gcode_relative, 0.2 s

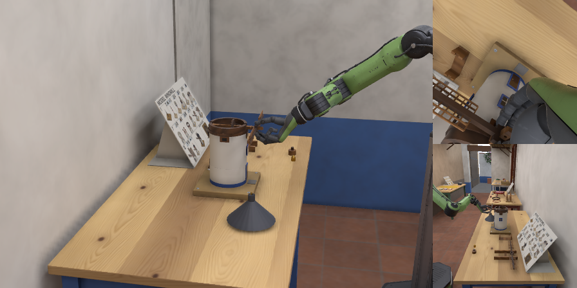R 432 -576 1029, 40 -92 2, 2 -2 -100, 19, tips 15 30 124, 24 64 125, 7 64 125, -11 43 55. Base. Camera 2041 408 1643, -76 -55 -34, -58 81 0

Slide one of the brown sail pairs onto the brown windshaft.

G91 G1 X2.9 Y-5.5 Z-0.3 A0.0 B0.0 C0.0 S4.0
